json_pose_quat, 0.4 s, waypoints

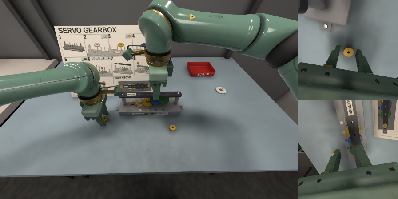R 495 -73 127, -1 0 -100, 99 -12 -1, 41. L 484 138 15, -1 0 -100, -99 12 1, 41. Base. Head -8 49. Camera 215 -11 415, 65 -9 -75, -14 -99 0
{"right": {"position": [0.495, -0.073, 0.127], "rotation": [0.003, -0.747, -0.664, 0.005], "gripper": 0.041}, "left": {"position": [0.484, 0.138, 0.015], "rotation": [0.002, 0.665, -0.747, -0.002], "gripper": 0.041}, "base": [0.000, 0.000, 0.000], "head": [-0.139, 0.854]}

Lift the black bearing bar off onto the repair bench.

{"right": {"position": [0.522, -0.058, 0.098], "rotation": [0.001, -0.748, -0.664, 0.001]}, "left": {"rotation": [0.003, 0.665, -0.747, -0.003]}}
